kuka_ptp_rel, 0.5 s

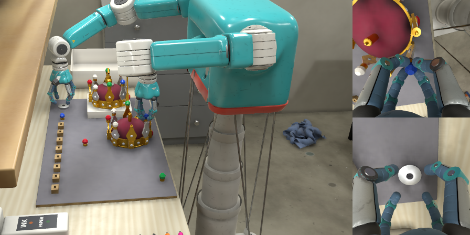R joints 72 43 -93 51 -78 63 -105, 573 -342 46, 0 2 -100, 58 -81 -1, 56, tips 0 -34 123, 35 0 123, 0 35 124, -35 0 124. L joints 88 17 -92 109 -100 73 -39, 285 -13 124, 0 1 -100, -87 -50 0, 12, tips 0 11 123, 12 0 123, 0 -14 123, -13 0 123. Torso joints 476. Base. Camera 485 1356 819, -19 -87 -45, -98 19 5

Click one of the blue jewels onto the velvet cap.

R: PTP_REL {A1 -0.03, A2 -0.19, A3 0.05, A4 -0.39, A5 0.08, A6 0.09, A7 -0.22}
R: GRIP(56.5)
L: PTP_REL {A1 -1.40, A2 -0.62, A3 -1.46, A4 -1.14, A5 -1.63, A6 -1.01, A7 -0.30}
L: GRIP(0.0)
L: SET_index({index_x 0.5, index_y -1.5, index_z 0.5})
L: SET_middle({middle_x 0.0, middle_y -0.9, middle_z 1.0})
L: SET_ring({ring_x 0.0, ring_y -1.0, ring_z 0.0})
